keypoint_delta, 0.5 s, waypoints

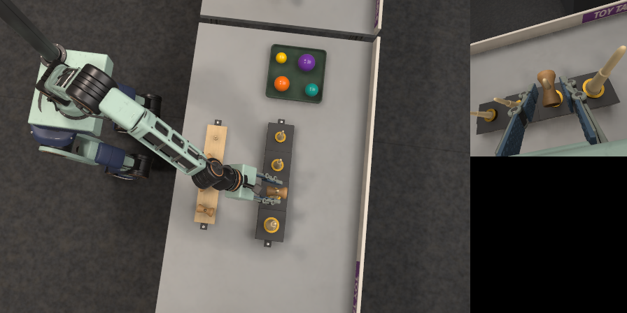R 115 1340 127, 68 73 -10, -12 -2 -99, 45. Base. Camera 1499, 0 98 17, 100 0 0

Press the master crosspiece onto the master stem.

R416496505496499522504500504 B500500500
